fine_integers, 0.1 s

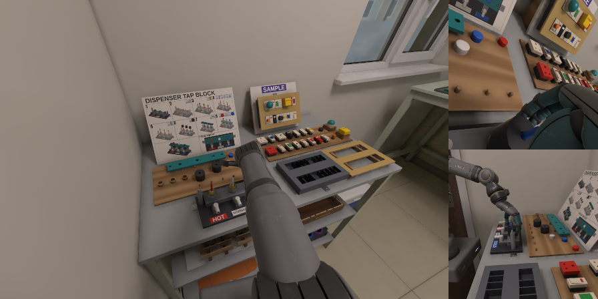R 421 -40 76, 0 0 -100, 78 -62 0, 39, tips 12 14 105, 18 65 106, 3 66 106. Camera 24 142 538, 77 -15 -62, -20 -98 0
42136,-4029,7579,28282,13673,-28,3887,1249,1386,10460,1798,6514,10584,280,6552,10564

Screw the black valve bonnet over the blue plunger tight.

42051,-4075,7574,23769,20519,-23,4363,1249,1086,10460,1798,6654,10586,280,6852,10563
